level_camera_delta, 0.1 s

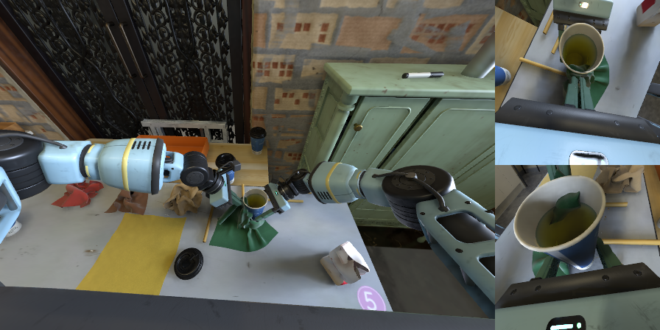R 32 576 330, -81 53 -24, -29 -1 96, 64. L -35 490 312, 49 87 8, 16 0 -99, 2. Base. Head 3 45. Camera 629, 0 71 71, 100 0 0

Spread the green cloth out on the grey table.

R501499501500501500498 L500499499500500500502 B500500500
